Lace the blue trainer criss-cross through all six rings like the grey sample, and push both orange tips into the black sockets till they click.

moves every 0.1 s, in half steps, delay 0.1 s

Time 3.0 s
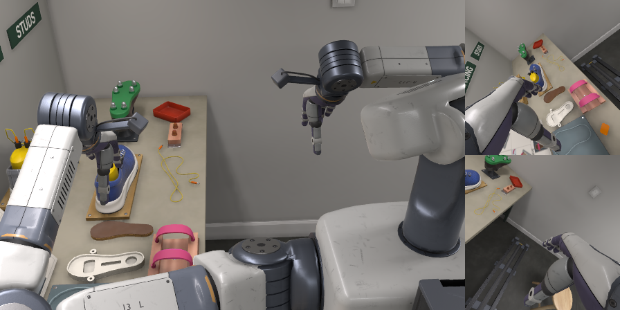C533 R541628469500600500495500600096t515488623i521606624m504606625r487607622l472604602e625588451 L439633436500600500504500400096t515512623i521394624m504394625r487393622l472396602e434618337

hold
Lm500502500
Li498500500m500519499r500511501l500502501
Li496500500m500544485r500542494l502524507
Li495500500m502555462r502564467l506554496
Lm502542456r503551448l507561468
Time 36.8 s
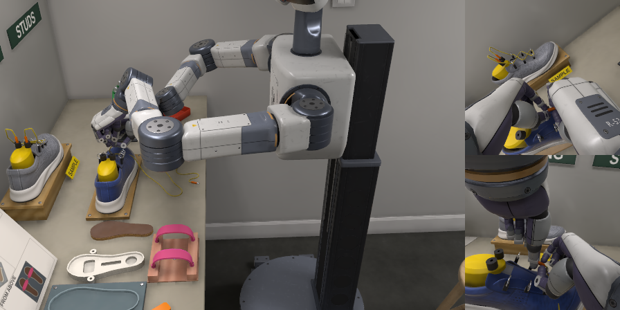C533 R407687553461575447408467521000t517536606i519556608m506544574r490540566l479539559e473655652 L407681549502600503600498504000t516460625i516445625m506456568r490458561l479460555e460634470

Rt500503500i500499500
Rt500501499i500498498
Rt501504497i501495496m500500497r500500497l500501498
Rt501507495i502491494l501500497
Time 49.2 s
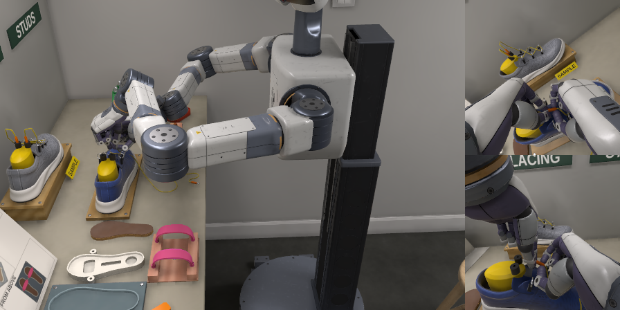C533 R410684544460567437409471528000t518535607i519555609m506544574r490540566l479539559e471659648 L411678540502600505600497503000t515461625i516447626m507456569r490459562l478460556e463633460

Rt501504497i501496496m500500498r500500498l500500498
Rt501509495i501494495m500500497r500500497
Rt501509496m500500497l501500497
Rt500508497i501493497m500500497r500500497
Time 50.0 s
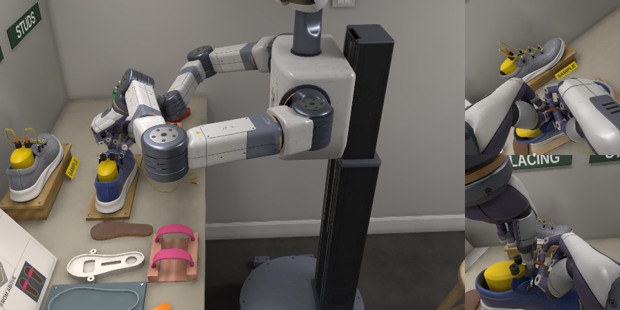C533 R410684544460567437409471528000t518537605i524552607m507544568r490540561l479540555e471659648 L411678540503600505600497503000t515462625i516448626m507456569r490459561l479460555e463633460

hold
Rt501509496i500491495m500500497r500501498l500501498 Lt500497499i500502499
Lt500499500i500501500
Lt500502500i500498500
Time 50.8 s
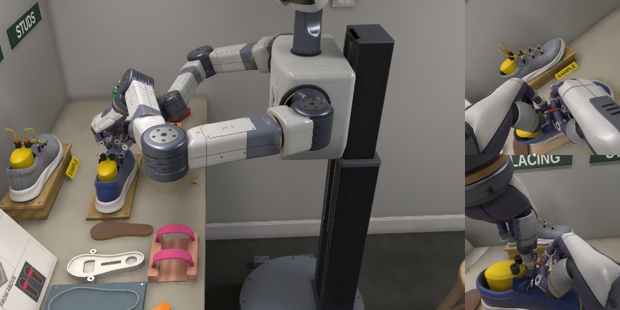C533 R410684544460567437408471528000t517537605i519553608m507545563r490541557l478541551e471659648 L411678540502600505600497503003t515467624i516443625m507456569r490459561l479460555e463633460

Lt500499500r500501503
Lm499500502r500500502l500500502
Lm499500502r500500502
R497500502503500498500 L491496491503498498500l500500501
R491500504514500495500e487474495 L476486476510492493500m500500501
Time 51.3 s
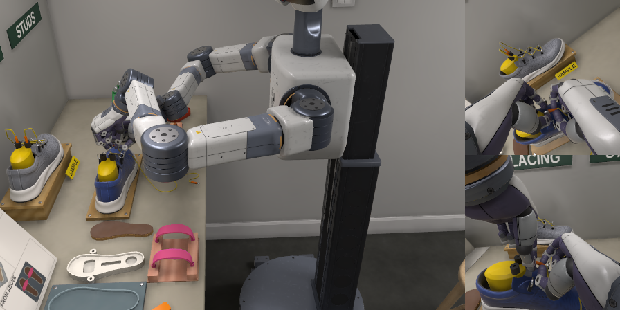C533 R410684544460567437408471528000t517537605i519553608m507545562r490543556l478542551e471659648 L411678540503600505600497503004t515467624i515439626m506457573r490459565l478461559e463633460

R485500506521500492500 L457484464517486486500
R480500507529502489500 L445496470523484481500
R479502508531502488500 L451508483522486482500
R477502509532502487500 L471508494513492491500
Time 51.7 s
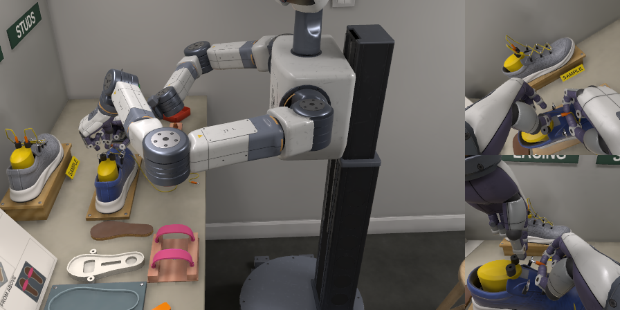C533 R407684545463576447407472525000t517537605i519553608m507545562r490543556l478542551e468654646 L404676535510598516599488510004t515467624i515439626m506457574r490460566l478461559e464634457

R479504508532502487500
R480508502531500488500e476464466
R483512497526500492500e480472468
R487516492514500495500e486488473 L500500500
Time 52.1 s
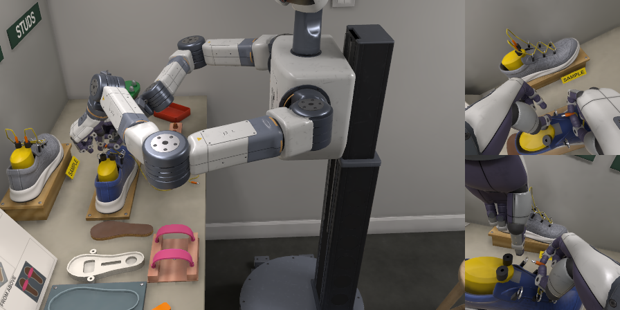C533 R403686547470589466405475520000t517537605i519553608m507545562r490543556l478542551e463646640 L400676535514597522598483513004t515467624i515439626m506457574r490460566l478461559e464636458

R493516490
R497510495
hold
hold
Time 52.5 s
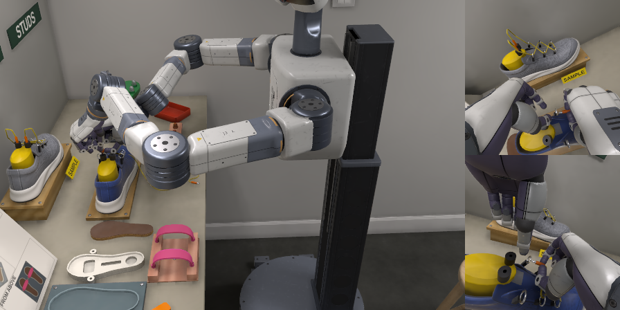C533 R401689546472592471405476518000t517537605i519553608m507545562r490543556l478542551e461645636 L400677535514597522598483513004t515467624i515439626m506457574r490460566l478461559e464636458

hold
R498504497494504502500
R495508493488508501500
R496508491 L500500500500498500500
R498502490496504501500
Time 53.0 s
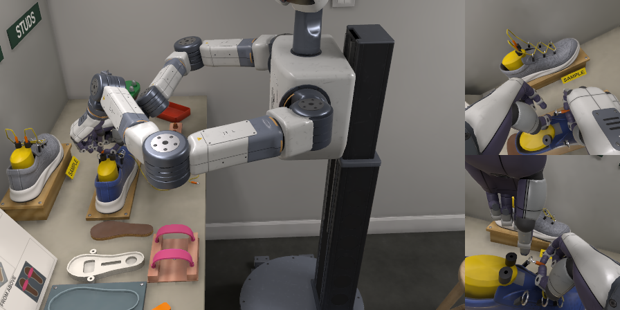C533 R401690545471590468405477521000t517537605i519553608m507545562r490543556l478542551e461647636 L400676535513597522598483513004t515467624i515439626m506457574r490460566l478461559e464636458

R498498490
R499498491
R498500494
R499500496 L500502500499500498500
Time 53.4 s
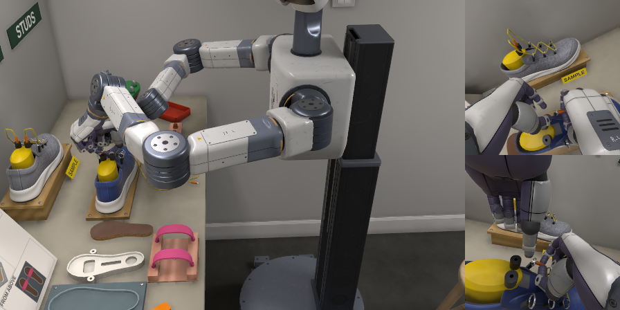C533 R400690543470590467406477524000t517537605i519553608m507545562r490543556l478542551e461648634 L400676535513597522598483514004t515467624i515439626m506457574r490460566l478461559e464636458

R502498496497496500500 L500508503494500499500
R503498498493494500500 L500512507489500498500
R500500500482490503500 L501516509486500498500
R498502497473484504500 L502518510486500498500
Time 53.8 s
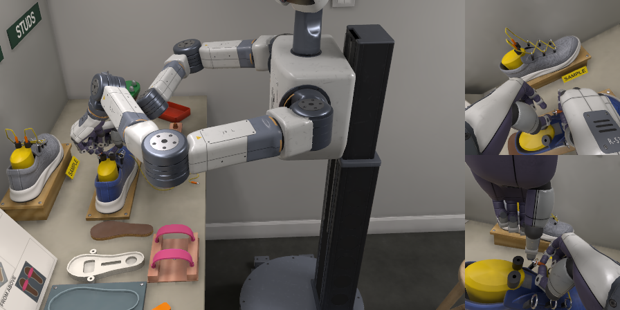C533 R401689542470589465405477522000t517537605i519553608m507545562r490543556l478542551e461648634 L400678535514597519598483514004t515467624i515439626m506457574r490460566l478461559e463636460

R498504497468482503500 L502518506489498498500
R497504495467482501500e525522539 L501514504493500500500
R498504497468482500500 L501514502e500498503
R498500497474486501500 L503514500
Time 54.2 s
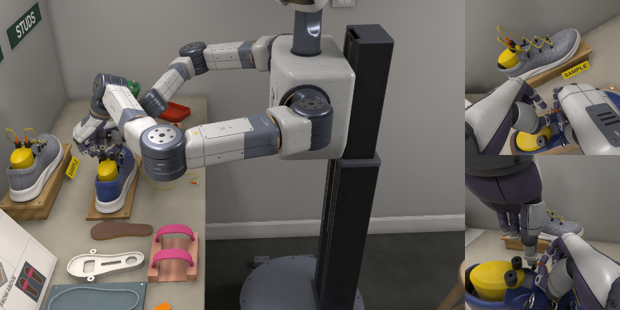C533 R400690541474579445403479516000t517537605i519553608m507545562r490543556l478542551e466653642 L400681536515598511597483516004t515467624i515439626m506457574r490460566l478461559e462636464

R499500498483492500500 L503510500
L503508500
hold
L500502500
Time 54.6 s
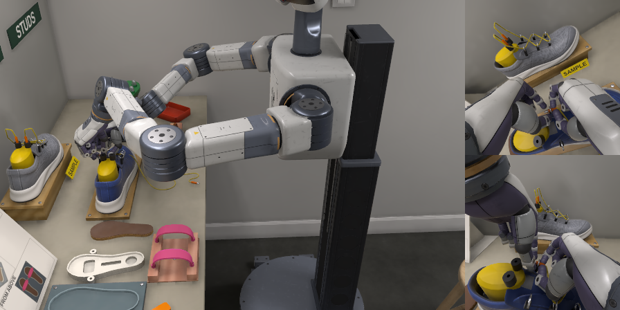C533 R400690540478571433402481511000t517537605i519553608m507545562r490543556l478542551e468656645 L401683537515598511597483516004t515467624i515439626m506457574r490460566l478461559e462636464

hold
hold
hold
hold
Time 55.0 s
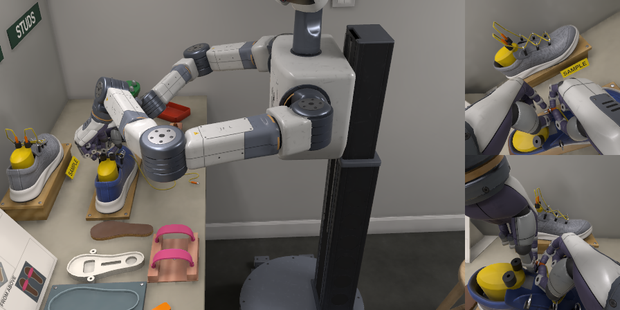C533 R400690540478571433402481512000t517537605i519553608m507545562r490543556l478542551e468656645 L401684537515598511597483516004t515467624i515439626m506457574r490460566l478461559e462636464

hold
hold
L501498502
hold
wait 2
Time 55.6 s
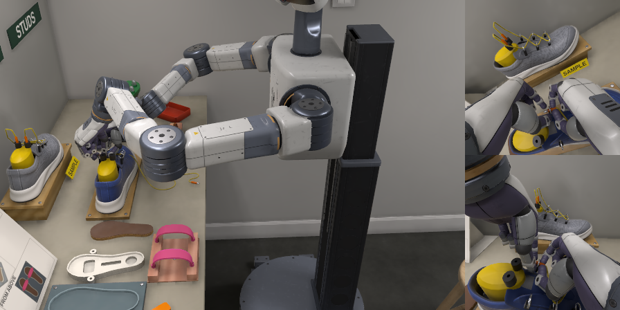C533 R400690540478571433402481512000t517537605i519553608m507545562r490543556l478542551e468656645 L401683537515598511597483516004t515467624i515439626m506457574r490460566l478461559e462636464

L500502497t500495500i501505500
L500504497
Li501506500
Lt500496500i501506500
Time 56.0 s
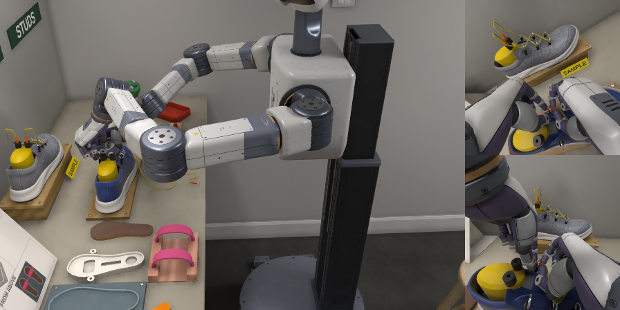C533 R400690540478571433402481512000t517537605i519553608m507545562r490543556l478542551e468656645 L401684536515598511597483516000t515463624i516443626m506457574r490460566l478461559e462636464

Lt500496500i501505500
Lt500497500i500501499
Lt500496499i500506498m500500499r500500499
Lt500496498m500500497r500500498l501499498
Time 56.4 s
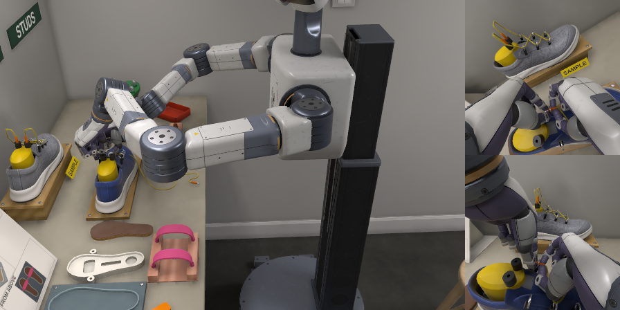C533 R400690540478571433402481512000t517537605i519553608m507545562r490543556l478542551e468656645 L401684536515598511597483516000t515462625i517446626m506457574r490460566l478461559e462636464

Lr500500497
Rt502508497i502492495m500500501 Lm500500497r500500497l501500497
Rt501502499i500499498m500499505r500498503l500500502 Lm500500497l500500498
Rt500496502i498507499m500499506r500499505l501497505
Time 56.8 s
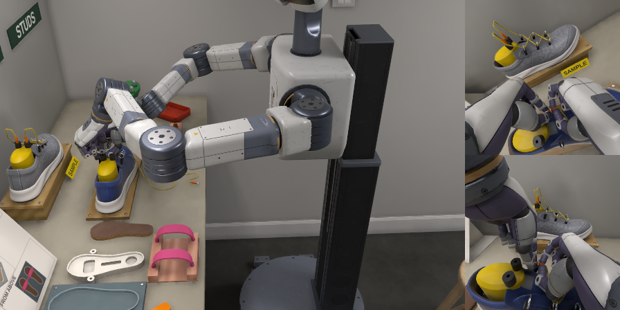C533 R400690540478571433402481512000t517537606i522553608m507545564r490542557l478542552e468656645 L401684536515598511597483516000t515463625i517448626m506457570r490460562l479461556e462636464

Rt500494501i496510500m500498508r500498506l500498505 Li500503499r500499498l500499499
Rt500494501i498510500m500499507l500499503
Ri499505500m500500502r500500502l500500502
Rt500499500m500500502r500500502l501500502 Lt500494498
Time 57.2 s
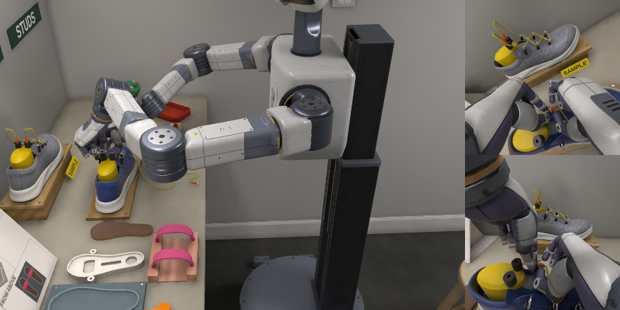C533 R400689540478571433402481512007t517531607i518563608m507543572r490541562l478539556e468656645 L401684536515598511597483516000t515463625i516448626m506457569r490459561l479460555e462636464

Rm499501502r500500502 Lm500499499l500500499
Rr500500502l500500502
Rr500500502l500500502
Ri500499500m500500501
hold
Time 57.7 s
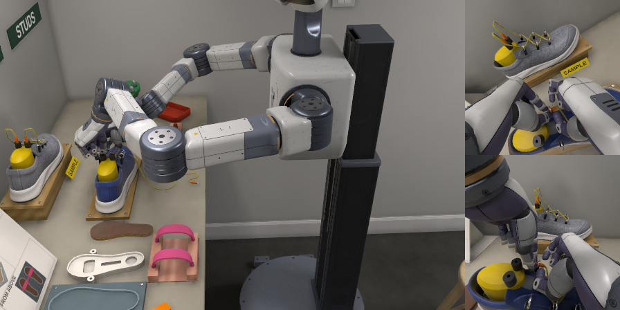C533 R400690540478571433402481512008t517531607i518564608m506544574r490541565l478539560e468656645 L401684536515598511597483516000t515462624i516448626m506456568r490459560l478460554e462636464

R503494508 L502498499
R505484518 L501494494
R508472529501500502500 L500490490496506498500
R506466533504502502500 L498486487490516497500t500495499
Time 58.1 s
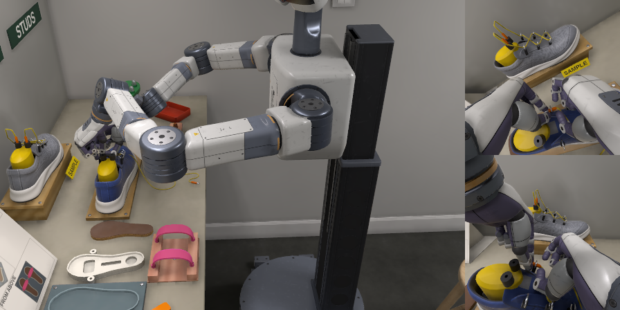C533 R401688542478571433402481512008t517531607i518563608m506543574r490541566l478539560e469655647 L401683536515598510597483516000t515463624i516448626m506456568r490459560l478460554e462636463

R503460532504502502500 L497480485490520497500
R501460529504502502500 L494476485492518499500
R502460528504502502500 L491462470494514502500t498495498
R501460529505504504500e509466523 L490446444496512505500
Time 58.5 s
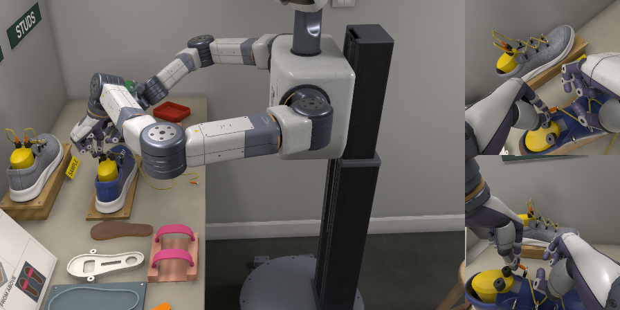C533 R401680549476573436403479512008t517531607i518563608m506543574r490541566l478539560e471650652 L400679533518598502598482504000t519462625i516448626m506456568r490459560l478460554e462634463

R501460526505504504500 L490432419497508507500
R501460526 L492430413499508508500e531464437
R503464525504502502500 L492430415499508508500e530468442
R500468527504502502500 L490430416499508508500e532472445
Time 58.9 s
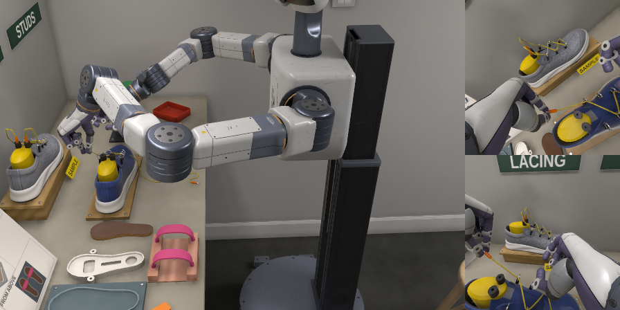C533 R401672554473574438404477514008t517531607i518563608m506543574r490541566l478539560e473644656 L398666517512599499599488498000t514463624i517449625m506456568r490459560l478460554e466628453

R500478517504502502500 L490432416497508510500
R499488508 L491432414497508510500
L491432414499508508500
L492432415497508507500
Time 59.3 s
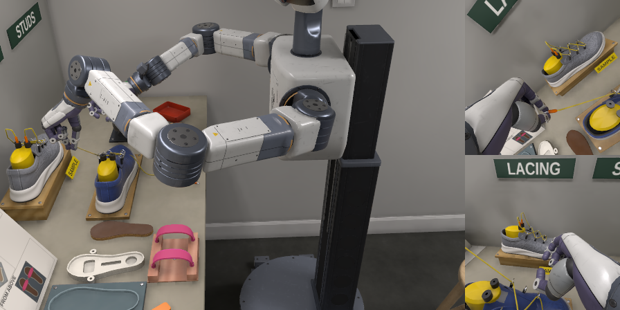C533 R401668558471575440404475515008t517531607i518563608m506543574r490541566l478539560e474641658 L396652500506600497600494492000t514463624i517449625m506456568r490459560l478460554e473623442

L492434420499506508500
L494442429497506507500
L495458447499504506500t501494498i500501499e521482481
L496478473e510488490
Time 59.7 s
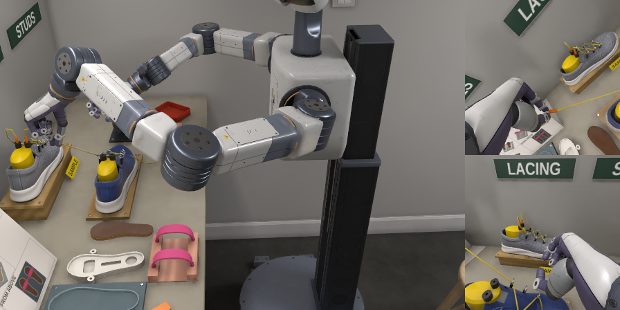C533 R401668558471575440404475515008t517531607i518563608m506543574r490541566l478539560e474641658 L394640484501600496599499488000t514463624i517449625m506456568r490459560l478460554e479620436

L498496494498500501500
hold
hold
hold
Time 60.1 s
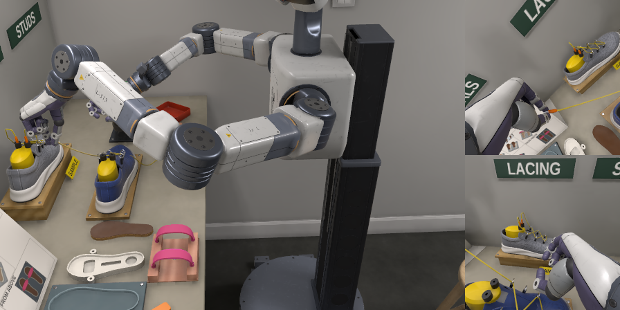C533 R401668558471575440404475515008t517531607i518563608m506543574r490541566l478539560e474641658 L394638482500600495599500488000t515463624i517449625m506456568r490459560l478460554e480619434

hold
Rt500499501i499501502
Rt501493509i498509511
Rt501478517i497525517
Rt499465515i497534513
Rt500466507i500528505
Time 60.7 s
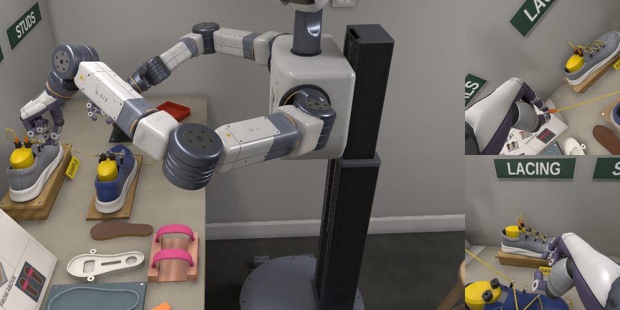C533 R401668558471575440404475515021t518523616i515574620m506543574r490541566l478539560e474641658 L394638482500600495599500488000t515463624i517449625m506456568r490459560l478460554e480619434

Rt498478500i501516499
Rt498490499i501507499
hold
Lt502494499
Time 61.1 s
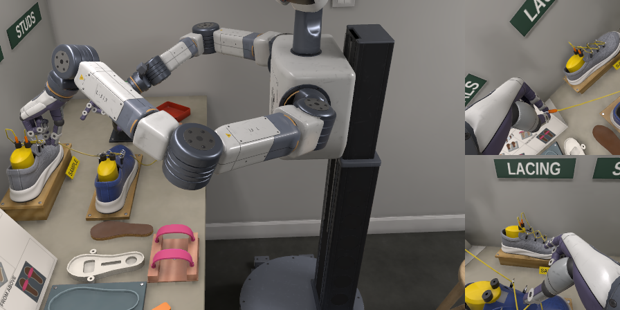C533 R401668557471575440404475515070t516489623i515604624m506543575r490541566l478539560e474641658 L394638482500600495599500488000t515463624i517449625m506456568r490459560l478460554e480619434

R502500499t499506502i500491502 L500500503503500500500
R503498493503498500500t500514502i500483502 L496506512510500498500
R504494488505494504500t500514501 L493512525518498495500
R504492485508492504500i500489500 L488518535524496493500
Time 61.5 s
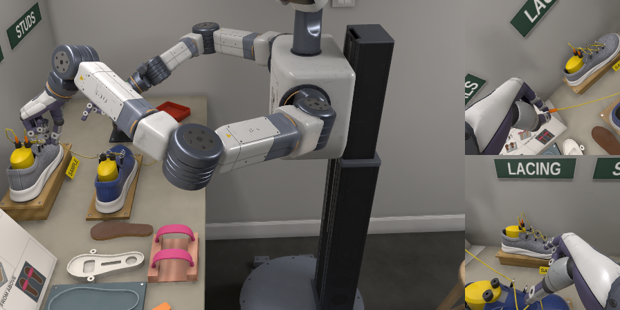C533 R401668557472575441404475514062t515493624i515596626m506543575r490541566l478539560e474641658 L394638483500600498599500488000t515463625i517449625m506456568r490459560l478460554e480619434

R503492483509492506500i500490500 L486520542530494494500
R505490482509492506500t500504499i500490500 L485522545531496493500
R506490481509492506500t500510500i500490500 L487522544531496493500
R506492481509492506500t500511500i500488500 L487522544531496493500
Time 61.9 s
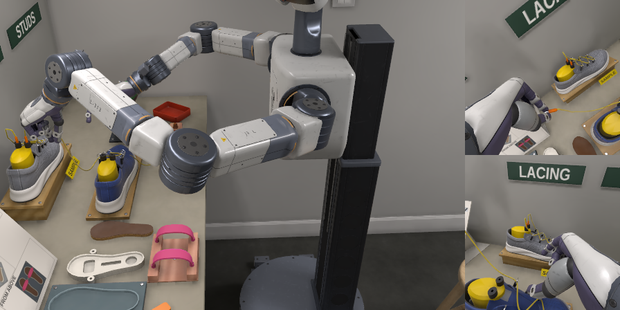C533 R402666554472577443405471507044t515504625i515581626m506543575r490541566l478539560e473639656 L391642492505598517599497490000t516463625i517449625m506456568r490459560l478460554e477623437

R506492481509492506500t500509500i500487500 L489522544531494493500
R505490482507492507500t500509500i500488500 L494524543531494493500
R506490481509492509500t500509500 L498526546531494493500
R506492481509492506500t500510499 L502528545531496493500e499530498
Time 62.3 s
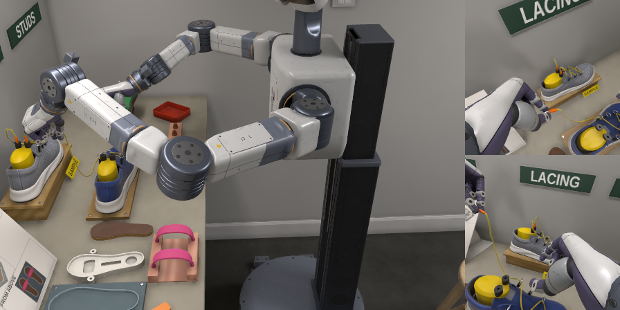C533 R403665550472580447406466500024t515516625i515567626m506543574r490541566l478539560e471637654 L389647502509592539599493493000t516463625i517449625m506456568r490459560l478460554e475629439

R506492481509492506500t500512499 L507530544531496493500e500530497
R505490482509492506500t500503499i501496498m500500499 L514532544530496494500
R506492481509492506500t500506499i501490497m500500498r500500498l501500498 L519536545531494493500
R506490481509492506500t500503500i499500500m501500500r500499500l501500500 L528536546531494493500
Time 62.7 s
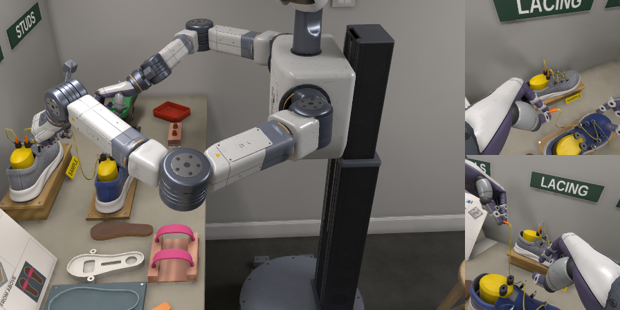C533 R405663546471582450408462492010t515528624i516563625m506543574r490541566l478539560e469635651 L391652512512581558599489494000t516463625i517449625m506456568r490459560l478460554e475636438

R506492481509492506500t500502501i499504501m500500501 L535540546531496493500
R506490481509492506500t500498500i500504501m500500501l500500501 L541540547531496493500
R505490482509492506500t500505499i501495499m500500499r500500499l500500499 L545542547530496491500
R506492484507492507500t500501500i500501500m499500500r500500501l500499500e494486492 L543540543527496493500
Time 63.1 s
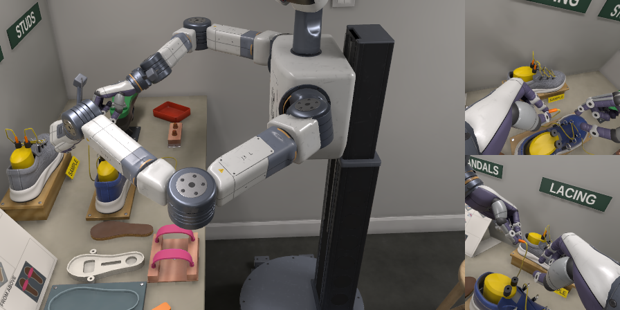C533 R406661543470584454410459484008t515529624i516562625m506544574r490540566l479539560e467633649 L397659522514565574599485495000t516463625i517449625m506456568r490459560l478460554e479646435

R505494487506494505500m499500500l500500501e495486493 L535534536523496494500
R503496490504496502500m500500501l500500501 L522520521515498497500
hold
L501500502
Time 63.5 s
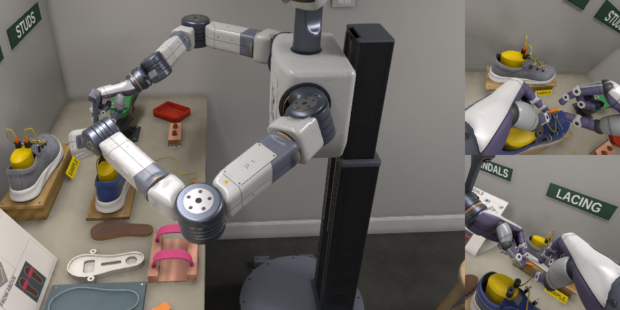C533 R407660540469585456412457479007t515531624i516562625m506544574r490540566l479539560e466631647 L405666530514552584598482495000t516463625i517449625m506456568r490459560l478460554e483652433

hold
hold
hold
hold
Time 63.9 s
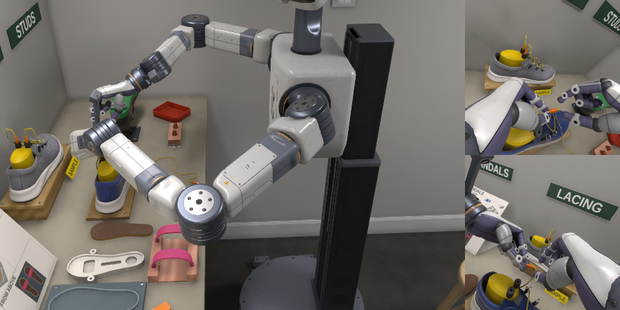C533 R407660540469585456412457479008t515530624i516562625m506544575r490540566l479539560e466630647 L405666530514552584598482494000t516463625i517449625m506456568r490459560l478460554e483653433

R504506488506510505500
R507512478510518510500
R506516474507514510500 L499500498
R497516482
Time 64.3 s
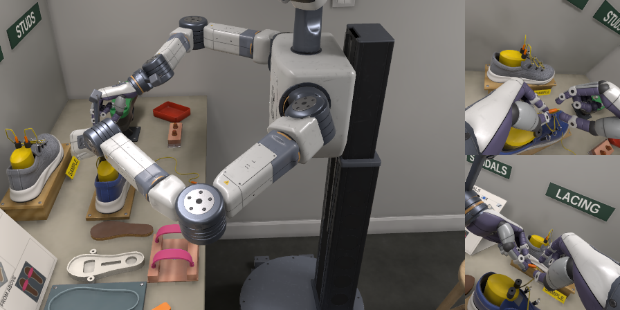C533 R407661538463585462413454483008t515530624i516562625m506544575r490540566l479539560e463632641 L405666530514552584598482494000t516463625i517449625m506456568r490459560l478460554e483653433

R495510493500502500500
R499504498
hold
hold
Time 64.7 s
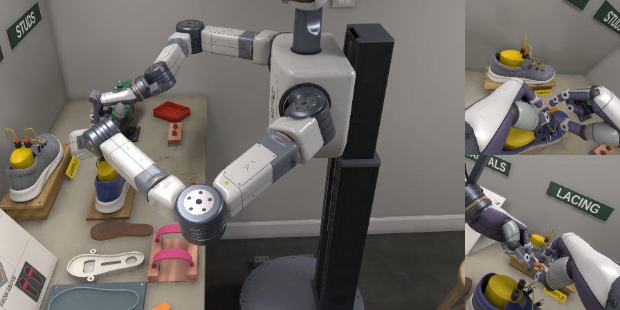C533 R407663536461585463413454484008t515530624i516562625m506544575r490540566l479539560e462633640 L405666530514552584598482494000t516463625i517449625m506456568r490459560l478460554e483653433

hold
R497500500t500505500i500496500
hold
R497498500t500505500
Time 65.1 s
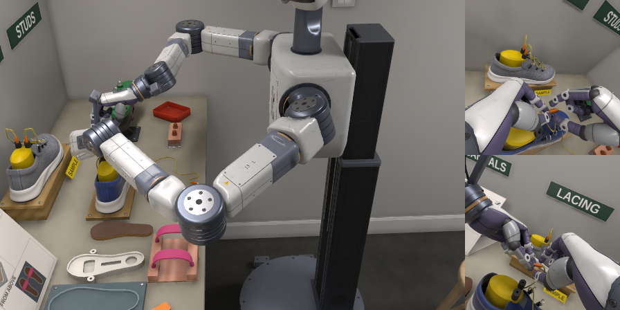C533 R407663536461585463413453484007t515531624i516562625m506544575r490540566l479539560e462633640 L405666530514552584598482494000t516463625i517449625m506456568r490459560l478460554e483653433

Rt500504500i501496500
Rt500504500
Rt499504500i500496500
Rt500499500i500496500
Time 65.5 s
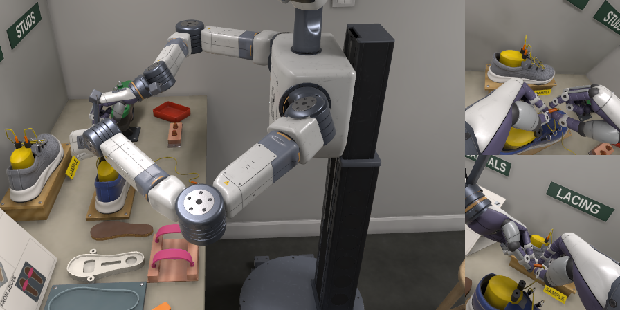C533 R406663536462585463413454484000t515537624i516557625m506544575r490540566l479539560e462633640 L405666530514552584598482494000t516463625i517449625m506456568r490459560l478460554e483653433

Rt500503499i500497499m500500499r500501499l500500499
Rt501506498i501495498m500500497r500500497l501500497 Lt499494498
Rt501507498
Rt501508498i501494498m500500497r500500497l501500497
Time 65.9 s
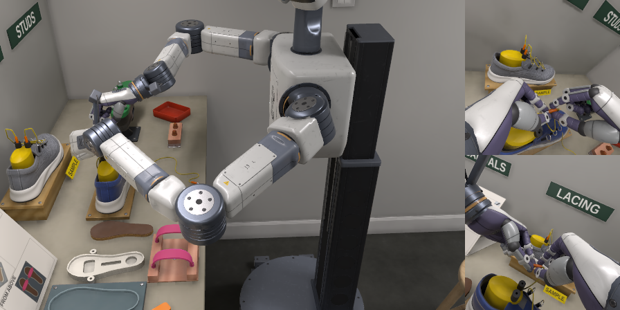C533 R406663536461585463413453484000t515537624i516555625m506544574r490540565l479539559e462633640 L405666530514552584598482494000t515463625i517449625m506456568r490459560l478460554e483653433

Rm500500497r500500497l500500497
Rt500507498m500500497r500500497
Rm500500497l500501498
Rt500503499i500497499m500500499l501500500
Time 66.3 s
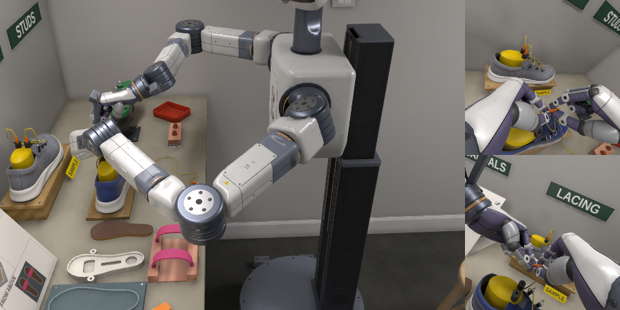C533 R406663536461585463413453484000t515538624i516556625m506544570r490540561l479539555e462633640 L405666530514552584598482494000t515463624i517449625m506456568r490459560l478460554e483653433

Rt501500500i500499500m500500502r500500502l500500501
Rt500498500i500502500m500500502r500500502
Rt500496500i499504500
Rt500496500i500504500
